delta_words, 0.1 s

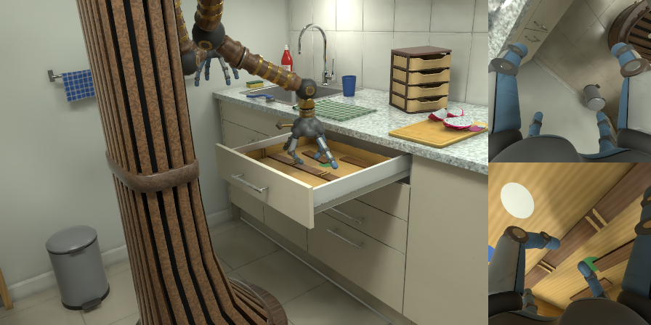R 204 599 1549, 0 100 0, 84 0 54, 55, tips 0 -38 168, 146 0 157, 0 37 168, -146 0 158. L -161 342 2077, 0 100 0, 52 0 -85, 195, tips 0 110 179, 110 0 179, 0 -110 179, -110 0 179. Base. Camera 1413, -3 35 93, 100 8 0

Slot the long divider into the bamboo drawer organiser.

R down 2 open 1t500499501i500500500m500500500r500500500 B500500500
